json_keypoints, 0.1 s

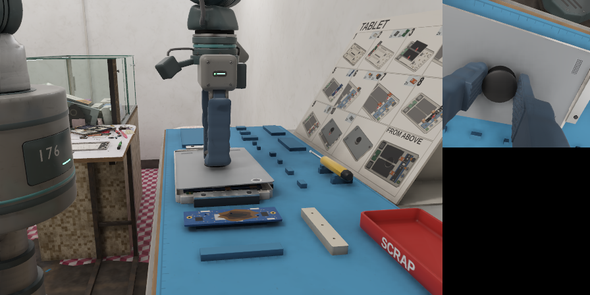R 544 -113 49, -1 2 -100, -35 94 2, 35. Base. Camera 675 -641 203, -21 94 -26, 98 22 0
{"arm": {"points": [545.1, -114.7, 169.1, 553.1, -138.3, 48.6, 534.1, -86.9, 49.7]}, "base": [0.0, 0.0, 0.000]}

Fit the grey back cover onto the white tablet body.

{"arm": {"points": [543.6, -113.1, 162.5, 545.8, -122.0, 42.4, 538.7, -103.0, 42.6]}, "base": [-0.1, 0.0, 0.000]}
